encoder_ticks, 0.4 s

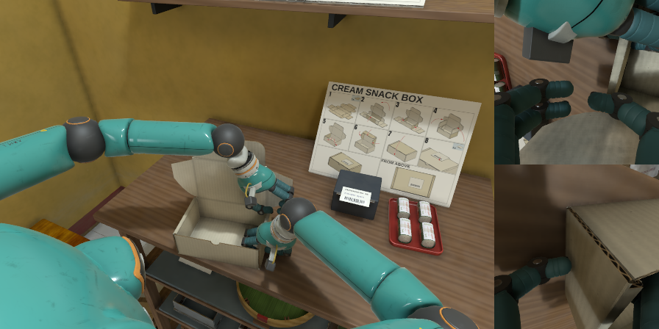R joints 55 55 -58 105 71 -56 -48, 470 -118 17, 21 43 -88, -28 89 37, 10, tips 0 -14 129, 12 14 130, -12 12 131. L joints 88 20 -72 73 79 -59 -9, 527 -140 109, 19 -43 -88, -16 87 -46, 14, tips 0 20 130, 12 -11 131, -12 -13 131. Torso joints 479. Base. Camera -14 -330 676, 72 36 -59, 42 -91 -4
2669,2676,1388,3242,2852,1407,1505,10,0,-14,129,12,14,130,-12,12,131,3050,2281,1230,2876,2948,1374,1950,14,0,20,130,12,-11,131,-12,-13,131,479,0,0,2048

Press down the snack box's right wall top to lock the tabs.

2668,2676,1388,3242,2853,1408,1504,6,0,-12,129,12,14,131,-12,9,129,3049,2282,1230,2877,2947,1374,1950,0,0,12,130,12,-5,131,-12,-5,131,479,0,0,2048
